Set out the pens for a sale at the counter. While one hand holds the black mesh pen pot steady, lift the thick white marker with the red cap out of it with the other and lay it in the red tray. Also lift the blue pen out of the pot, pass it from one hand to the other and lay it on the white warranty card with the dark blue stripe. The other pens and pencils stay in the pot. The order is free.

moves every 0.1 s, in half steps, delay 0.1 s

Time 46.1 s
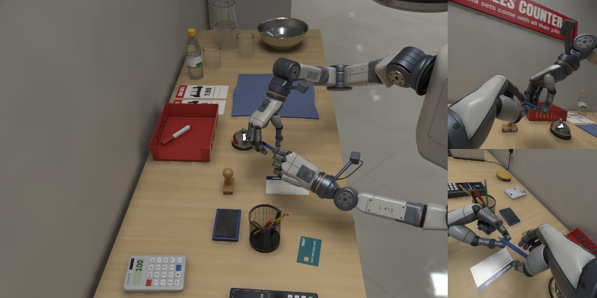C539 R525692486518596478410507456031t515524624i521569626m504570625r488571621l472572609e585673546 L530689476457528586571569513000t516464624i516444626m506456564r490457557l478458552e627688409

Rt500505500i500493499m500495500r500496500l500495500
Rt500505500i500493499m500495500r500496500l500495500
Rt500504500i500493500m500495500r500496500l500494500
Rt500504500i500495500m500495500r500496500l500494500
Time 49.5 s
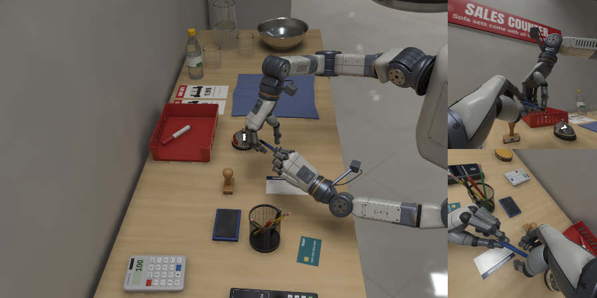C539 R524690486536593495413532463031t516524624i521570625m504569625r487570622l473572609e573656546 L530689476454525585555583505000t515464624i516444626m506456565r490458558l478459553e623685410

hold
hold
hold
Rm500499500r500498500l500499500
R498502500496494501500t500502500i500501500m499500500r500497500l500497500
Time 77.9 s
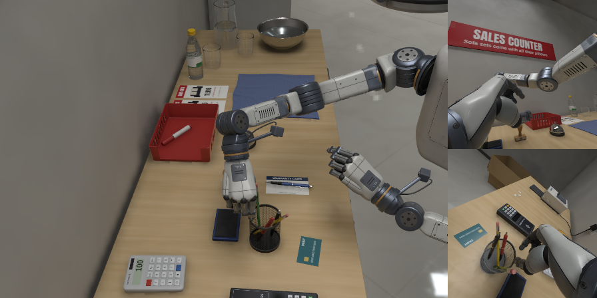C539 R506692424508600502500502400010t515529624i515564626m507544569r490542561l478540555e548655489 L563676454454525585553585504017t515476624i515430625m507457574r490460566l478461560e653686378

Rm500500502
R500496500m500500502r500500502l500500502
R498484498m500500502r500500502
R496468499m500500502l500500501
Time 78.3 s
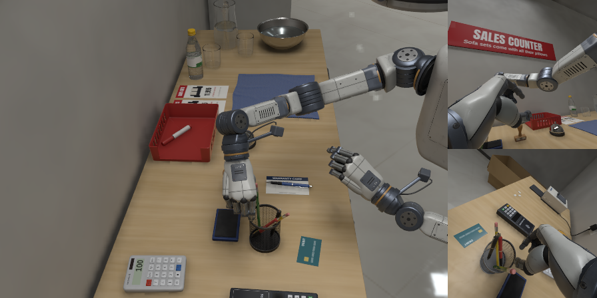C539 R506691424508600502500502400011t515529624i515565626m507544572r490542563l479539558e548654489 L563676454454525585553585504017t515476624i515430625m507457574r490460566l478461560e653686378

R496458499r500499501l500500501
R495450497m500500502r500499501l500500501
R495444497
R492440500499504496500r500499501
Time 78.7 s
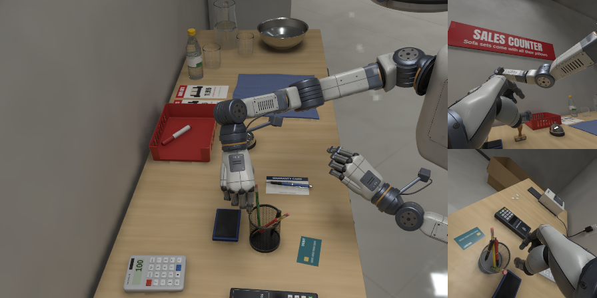C539 R505681424508600502500502400011t515529624i515565626m507544574r490541565l478539559e547648487 L563676455454525585553585504017t515476624i515430625m507457574r490460566l478461560e653686378

R484456520491518488500
R476480542483534477500r500499501
R473506555477546470500
R477518556475550466500
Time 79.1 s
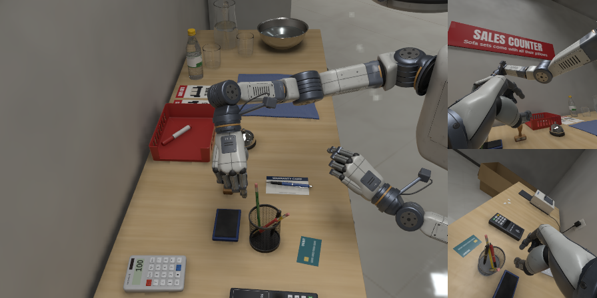C539 R501674429520598490482494402011t515529624i515565626m507544574r490540566l478539559e547649493 L563676454454525585553585504017t515476624i515430625m507457574r490460566l478461560e653686378

R485526554474550464500
R492530553474550464500e525548591
R500536549475550466500
R507540545475552466500
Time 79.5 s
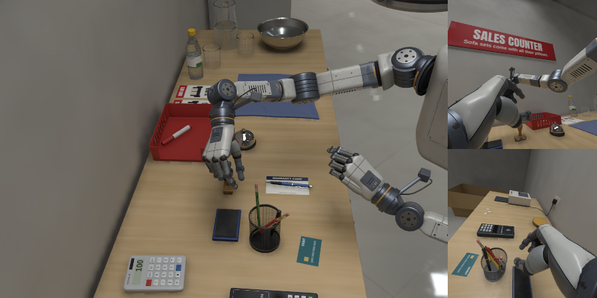C539 R499679440535585461444486419011t515529624i515565626m507544574r490540566l478539559e552660513 L563676454454525585553585504017t515476624i515430625m507457574r490460566l478461560e653686378

R516542538473552467500
R523546534475550466500
R530548526477546468500
R534550517477544470500
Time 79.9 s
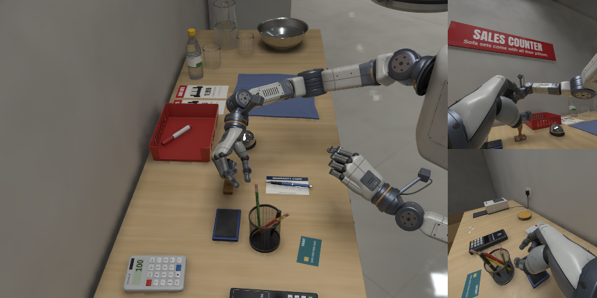C539 R503688447533566432415490448011t515529624i515565626m507544574r490540566l478539559e564665532 L563676455454525585553585504017t515476624i515430625m507457574r490460566l478461560e653686378

R536550505483538475500
R529542494486526482500
R517526492492514491500
hold
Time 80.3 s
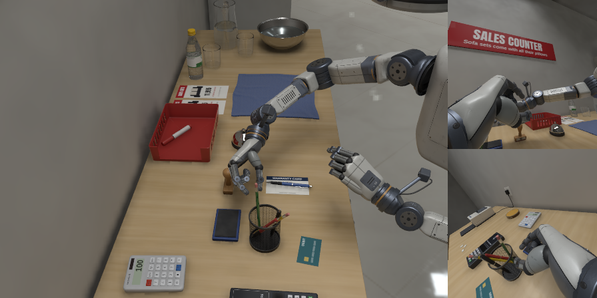C539 R510696446525551417404500471011t515529624i515565626m507544574r490540566l478539559e570665540 L563676454454525585553585504017t515476624i515430625m507457574r490460566l478461560e653686378

hold
hold
Rt500499500i500502500
Rt500490502i500512502m499500511r500499505l501500501
Rt500476503i501526502m498509532r499501524l501498514
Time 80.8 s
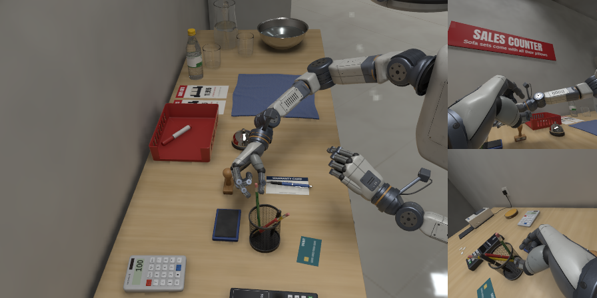C539 R510697446524551417404500472012t515528624i515566626m507544575r490540566l478539559e570665540 L563676454454525585553585504017t515476624i515430625m507457574r490460566l478461560e653686378

Rt500469501i503532500m497537547r497526550l499510538
Rt500470497i504527496m497560538r497560549l493541547
Rt500480496i505517496m499553519r499560531l492562530
Rm501526504r500543506l494552508
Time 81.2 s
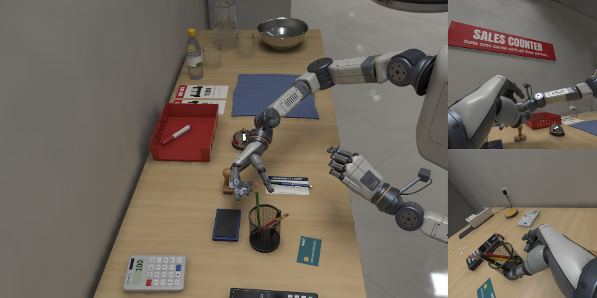C539 R510697446524551417404500472084t515495625i519600626m503587625r487577622l475560606e570665540 L563676455454525585553585504017t515476624i515430625m507457574r490460566l478461560e653686378

Rm501510499r501517498l498527495
Rr500508498l501510495
Rl500506497 L492498491501494496500t500496500i500504500
Rl500505497 L479492476503482487500
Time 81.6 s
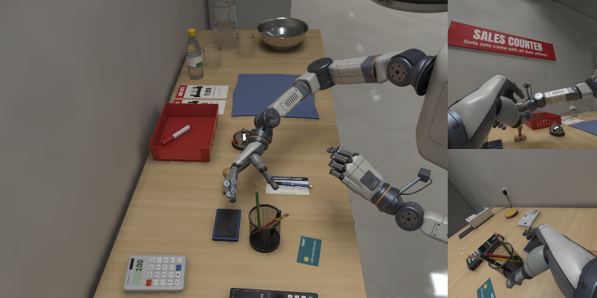C539 R510697446524551417404500472096t515488623i521606624m504605625r488606621l472600605e570665540 L563676454454525585553584504017t515476624i515430625m507457574r490460566l478461560e653686378

L465486460503472477500t500496500
L452478447503466465500t500496500i500504500
L439474433500466453500t500498500i500502500l501500499
L429474425497470445500t500493498i500507498m500500498r500500498l501499498
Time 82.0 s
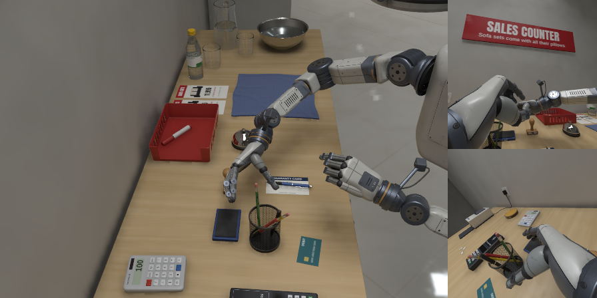C539 R510697446524551417404500472096t515488623i521606624m504606625r488607621l472602604e570665540 L554673445443535574568571518010t515471624i516435625m507457574r490460566l478461560e652687379

L425480422492478440500t500499500i500501500m499500500r499500500l500500499e428418458
L425492426485488438500t500494499i501506499m500500498r500500499l500500499e420390459
L427504433482496441500t500502501i500498501m500500501r500500501l500500501
L433518444479502447500t500495499i500505499m500500499r500500499l500500499
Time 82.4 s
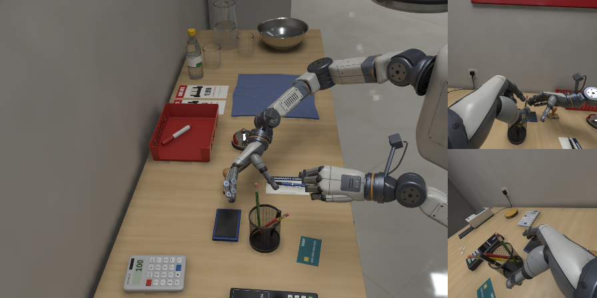C539 R510697446524551417404500472096t515488623i521606624m504606625r488607621l472602604e570665539 L537672428457565563590537523003t516466624i516440624m506457573r490460565l479461559e636665371

L446532458481506457500t499503501i499497501m500500501r500500501l500500501
L460538476486506470500m500500501e450458527
L475534489490504484500e470478521
L491516496495500495500
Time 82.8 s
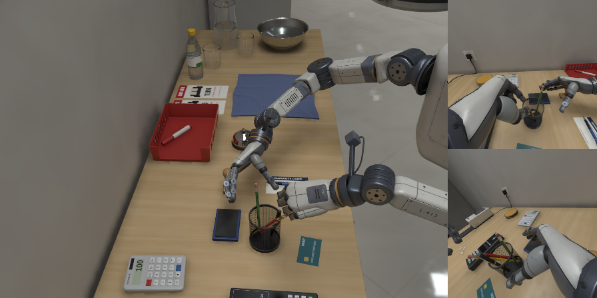C539 R510697446524551417404501472096t515488623i521606624m504606625r488607621l472602604e570665539 L527680419481582554598513516006t515468624i515438625m506457574r490460566l478461559e624654376

Lt500501500
hold
hold
L495514507498502500500
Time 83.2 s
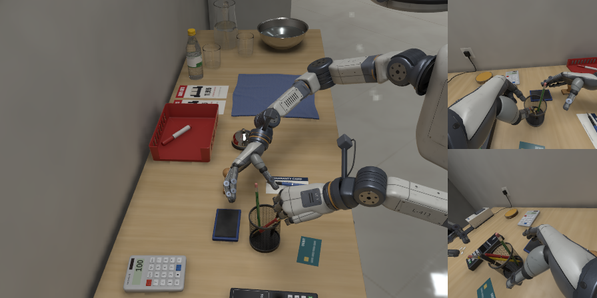C539 R510697446524551417404500472096t515488623i521606624m504606625r488607621l472602604e570665540 L527681419481583553598512516007t515469624i515437625m506457574r490460566l478461560e624654376

L492528512496506501500
L491532514498506500500
L492532512498504500500
L494532511
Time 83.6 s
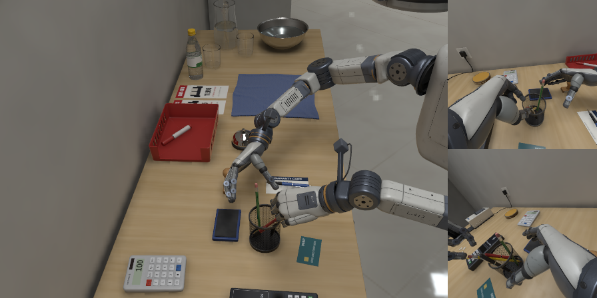C539 R510697446524551417404500472096t515488623i521606624m504606625r488607621l472602604e570665539 L526686421483584552598512513007t515469624i515437625m506457574r490460566l478461560e622657379

L494532511498502500500
L496530511
L496526509
L497514505
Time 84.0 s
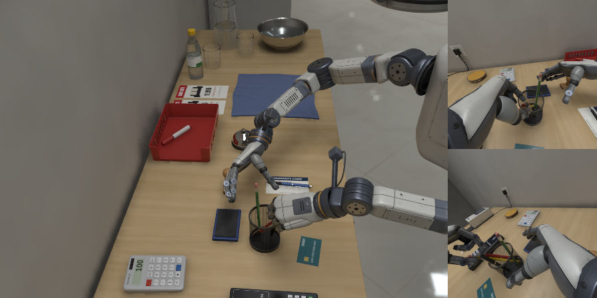C539 R510697446524551417404500472096t515488623i521606624m504606625r488607621l472602604e570665540 L525692424483584551599513511007t515469624i515437625m506457574r490460566l478461560e622659381

hold
hold
Lt500495500i500505500
hold
Lt500495500i500505500
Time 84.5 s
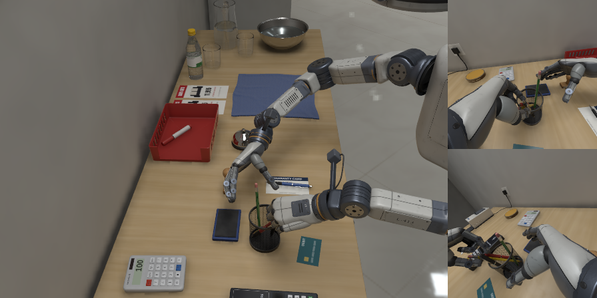C539 R510697446524551417404500472096t515488623i521606624m504606625r488607621l472602604e570665540 L524694424483584551599513511004t515467624i515439626m506457574r490460566l478461560e621660382

Lt500495500i500505500
Lt500495500i500505500
Lt501498499i501503499
Lt501494497i501507497m500500497r500500498l501500498
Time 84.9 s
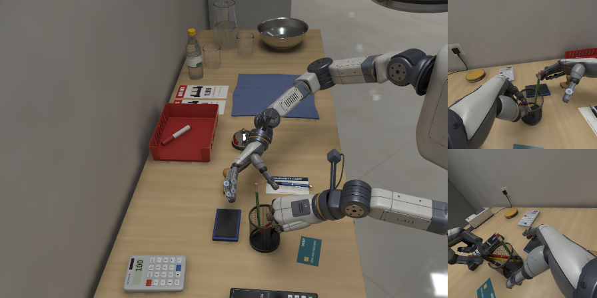C539 R510697446524551417404500472096t515488623i521606624m504606625r488607621l472602604e570665539 L524694424483584551599513511000t515464625i516443626m506457574r490460566l478461560e621660382

L500502500r500500497
Lt500491498i501508498m500500497l501500497
L499498506496500501500m500500497r500500497
L499494513492498500500m500500497r500500497l500500497
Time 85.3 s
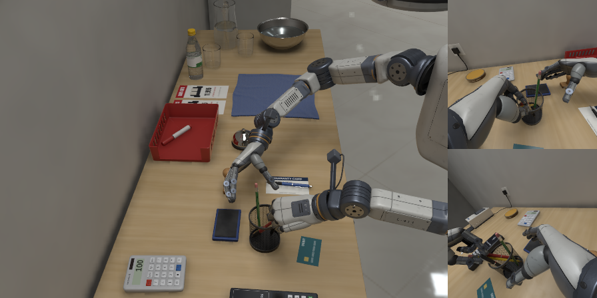C539 R510697446524551417404500472096t515488623i521606624m504606625r488607621l472602604e570665540 L524694424483584551599513511000t515464624i516444626m507457571r490460563l479461557e621660382

L497492515490498500500t501492498i501509497m500500497
L497492515488498502500m500500497r500500497l500500498
L497492515488498500500m500500497r500499498l500499498
L497492517488498500500m500500497r500499498
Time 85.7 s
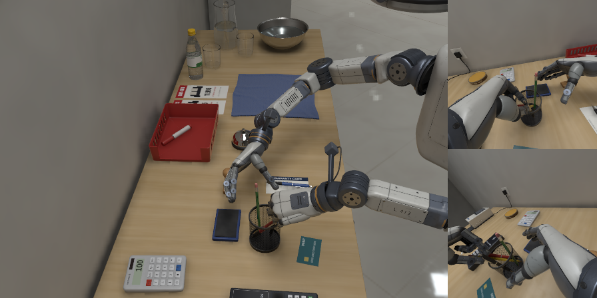C539 R510697446524551417404500472096t515488623i521606624m504606625r488607621l472602604e570665539 L524693427482588544598515511000t515463625i516444626m507456567r490460560l479461554e619657383

L497494517488500500500
L499496515488500500500
L499498513488498500500m500499499r500499499l500499499
L499498513488498500500
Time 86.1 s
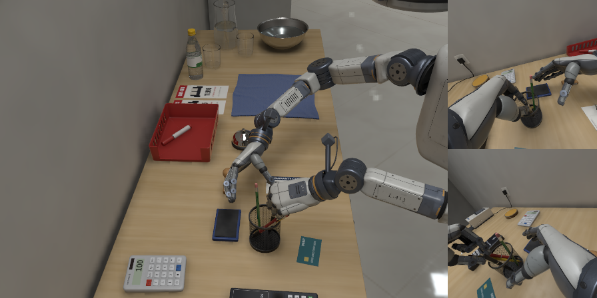C539 R510697446524551417404500472096t515488623i521606624m504606625r488607621l472602604e570665539 L523692430482592535598516511000t515463625i516444626m507456565r490459559l479460553e617655385

L499500513488498500500
L497500513488498500500e490486510
L499500513490498500500e488478509
L498502509492498500500
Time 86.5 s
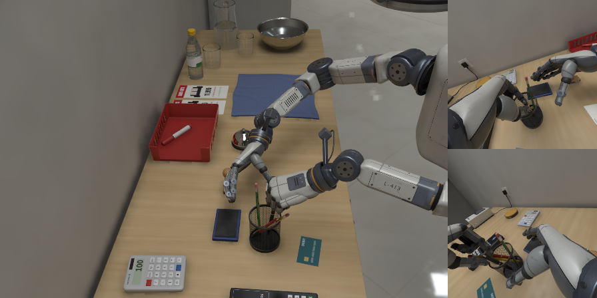C539 R510697446524551417404500472096t515488623i521606624m504606625r488607621l472602604e570665540 L523692432481594526598517511000t515463625i516444626m507455564r490458558l478459552e615652387

L499500504494500499500
hold
L500500500
hold
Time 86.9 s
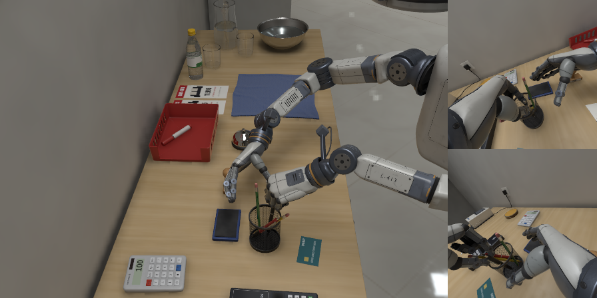C539 R510697446524551417404500472096t515488623i521606624m504606625r488607621l472602604e570665540 L523692433481595523598517510000t515463625i516444626m507455564r490458558l478459552e614651388

hold
L502502502
L503502504498500502500
L502502502
L502504502498500502500
L502504502
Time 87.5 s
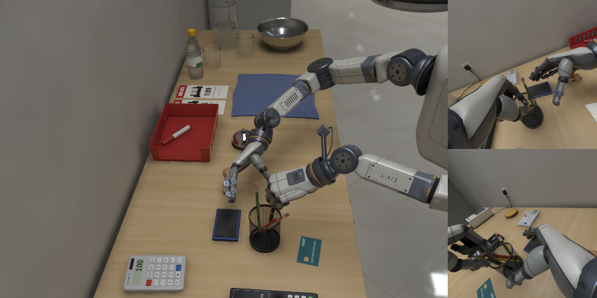C539 R510697446524551417404500472096t515488623i521606624m504606625r488607621l472602604e570665540 L523693434480595522598518510000t515463625i516444626m507455564r490458558l478459552e614652387

L503504504498500500500
hold
L500500502498500500500
hold
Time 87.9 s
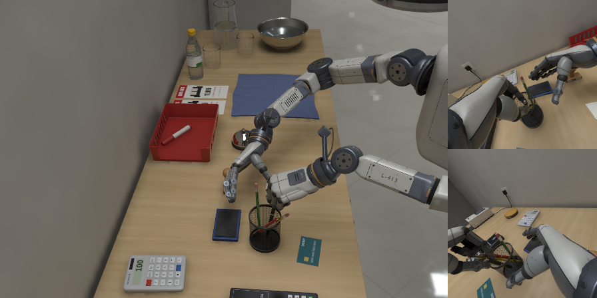C539 R510697446524551417404500472096t515488623i521606624m504606625r488607621l472602604e570665540 L524693434479596521598519510000t515463625i516444626m507455564r490458558l478459552e614652387

hold
L500500500502500500500
L500498500
L500498498504500497500
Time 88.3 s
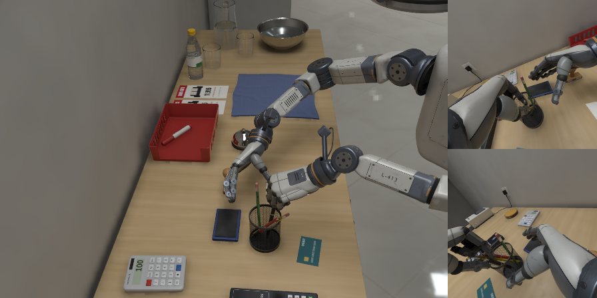C539 R510697446524551417404500472096t515488623i521606624m504606625r488607621l472602604e570665540 L524693434479596521598519510000t515463625i516444626m507455564r490458558l478459552e614652387

L498498498504500497500
L498498498
L498498498504500497500
hold
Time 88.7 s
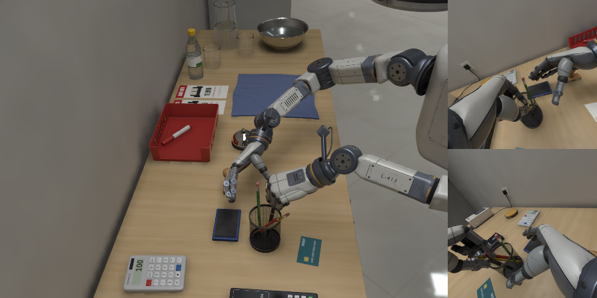C539 R510697446524551417404500472096t515488623i521606624m504606625r488607621l472602604e570665540 L523693434481595523598517510000t515463625i516444626m507455564r490458558l478459552e614652388

L500498498504500499500
L500498498t502491497r500499499
L498498498502500498500
L498498498504500497500
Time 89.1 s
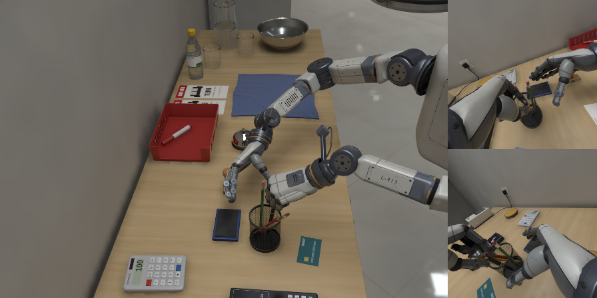C539 R510697446524551417404500472096t515488623i521606624m504606625r488607621l472602604e570665540 L523692433482595525598516511000t515463625i516444626m507455564r490458557l478459552e614652388

L498498498504500497500
Le498494500
L500498500502502498500e498486498
L498498498504502497500e498484498
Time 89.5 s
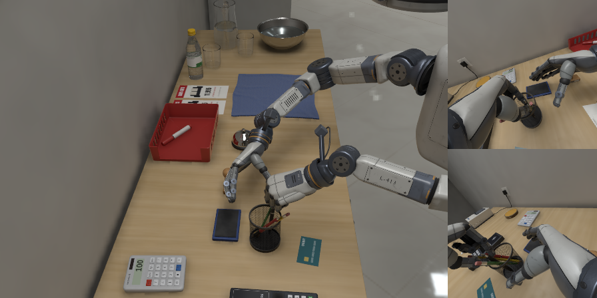C539 R510697446524551417404500472096t515488623i521606624m504606625r488607621l472602604e570665540 L523692433484595527598514511000t515463625i516444626m507455564r490458557l478459552e614650388

Le500486498
L500500500502500500500
L500500500
hold
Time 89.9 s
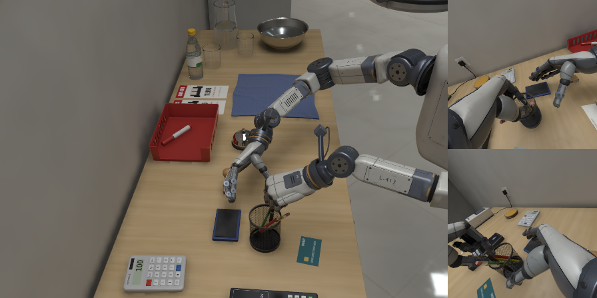C539 R510697446524551417404500472096t515488623i521606624m504606625r488607621l472602604e570665540 L522692433485595529599512511000t515463625i516444626m507455564r490458557l478459552e614648388

hold
hold
Ri499500500m500494500r500499501
Ri497500500m500467495r500478501l500496502
Ri495500500m501444473r501446486l503465504
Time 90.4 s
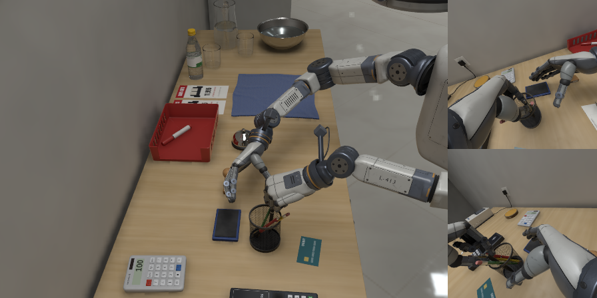C539 R510697446524551417404500472096t515488623i521606624m504602625r488606622l472601604e570665540 L522692433485595529599512511000t515463625i516444626m507455564r490458557l478459552e614648388

Ri495500500m502448457r502439461l506441485
Rm502471459r502458447l506445457
Rm501491477r501485459l501473454
Rm500497491r501498481l501496473
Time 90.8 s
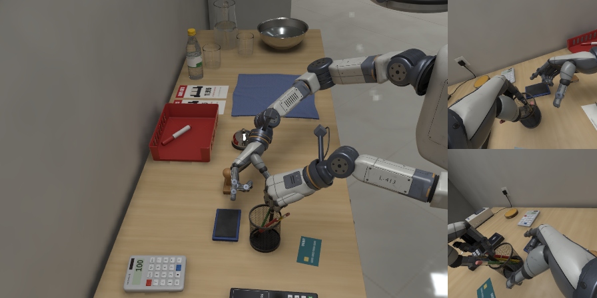C539 R510697446524551417404500472073t515488623i515606624m506545582r490541578l477538579e570665540 L522692433485595529599512511000t515463625i516444626m507455564r490458557l478459552e614648388

Rm500499495r500500494l501502490
R502498500498500500500t500505502i500490502
R512490500487500505500t500512502i500483502l501500497 L499500496504500499500
R526478499472502512500t500511501i500484501 L497500495507500496500
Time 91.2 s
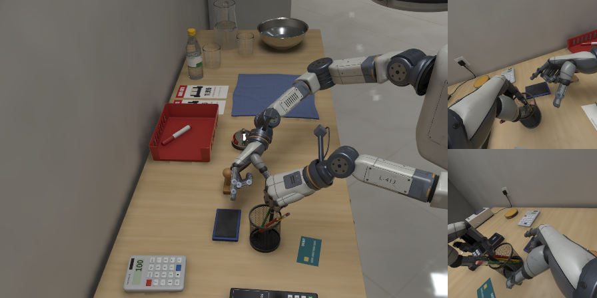C539 R511696446524549416404499472067t515490624i515600625m506543575r490540567l478539561e572666540 L522692433485594529599512511000t515463625i516444626m507455564r490458557l478459552e614649388

R541464500459504519500t500512500i500489500 L494502493509500496500
R550452504450508525500t500510500i500489500 L493502493511500496500
R556448505450514525500t500511500i500488500 L492502491511500494500
R560448502454518524500t500512500i500489500 L494502491511502494500
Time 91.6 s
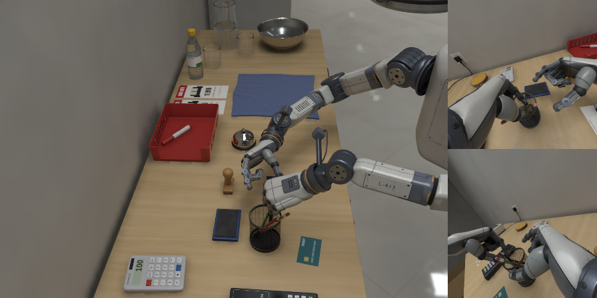C539 R520686446514523404405477481043t515505625i515583626m506543575r490540566l479539560e592687537 L521692432488592536599508512000t515463625i516444626m507455564r490458557l478459552e613650389

R550464494465518519500t500510500i500488500 L494502493509502496500
R538484486478516513500t500510500i500488500 L497502495507500496500e498496502
R520496490489508506500t500509500i500489500 Le498492500
R507498496496502501500t500510500i500494500e511504492 L498498498
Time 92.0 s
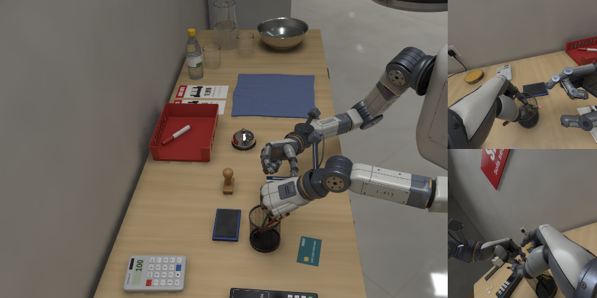C539 R529679445499503400407463500023t515517625i515568626m506543575r490540566l479539560e609699525 L520692431492590542599504511000t515463625i516444626m507455564r490458557l478459552e613650390

Rt500511500i500496500e497498505
Rt500502499i500496499m500501499
Rt501505499i501492498m500501498r500500498l500500498
R499506494t500502499i500498499m500501500r500500499l500500499
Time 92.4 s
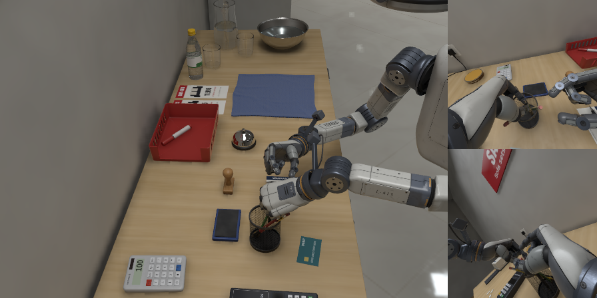C539 R529679445499502400407463500011t515527624i516562625m506543574r490540566l479539560e609698526 L520692430492590542599504511000t515463625i516444626m507455564r490458557l478459552e613650390

R495518485498500500500t500507499i500496499m500500499r500500499
R491528477t501510498i501494498m500500497r500500497l501501498
R489530476t501510498i501492498
R490528480t499498501i499504501m500500502r500500501l500500501
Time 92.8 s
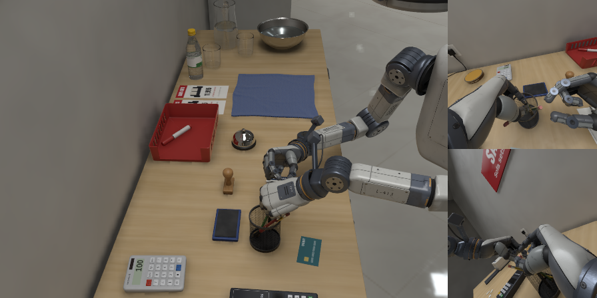C539 R528683441499501400407463501000t516535623i517555623m506544572r490540564l479539558e608701519 L520692430492590542599504512000t515463625i516444626m507455564r490458557l478459552e613650390

R490524482t499494502i498509502r500500502l500500502
R493518487
R497508495500500500500r500500501l500500501
Rr500500501
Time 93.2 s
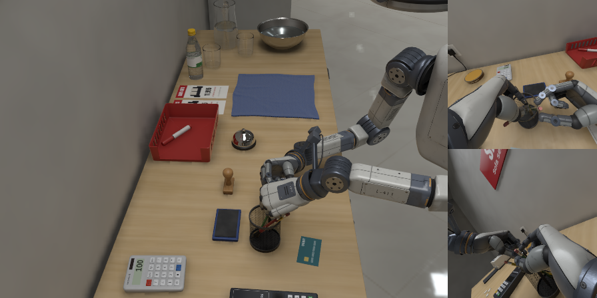C539 R526688438499501400407463501007t515531624i515562625m506544575r490540565l479539559e608703515 L520692430492590542599504512000t515463625i516444626m507455564r490458557l478459552e613650390

R500500500 Lt500492497
Rt500506500i500497501
Rt500505500
Rt500505500i501496500
